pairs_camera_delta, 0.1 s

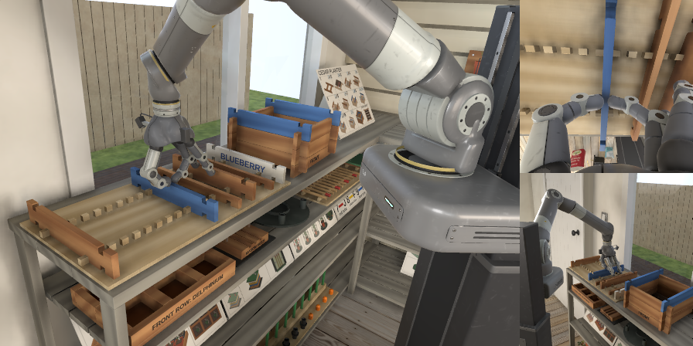R -218 24 909, -4 91 41, 58 -31 75, 5, tips 0 -16 158, 30 115 165, 0 12 161, -30 111 168. Base. Camera 448, 6 -92 -39

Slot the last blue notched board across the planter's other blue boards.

position x=+0 y=+0 z=+0 grip=-5 thumb thumb_x=+0 thumb_y=+7 thumb_z=-4 index index_x=+0 index_y=-8 index_z=+5 middle middle_x=+0 middle_y=-11 middle_z=-6 ring ring_x=+0 ring_y=-7 ring_z=+4 | base forward=+0 left=+0 turn_left=+0.0
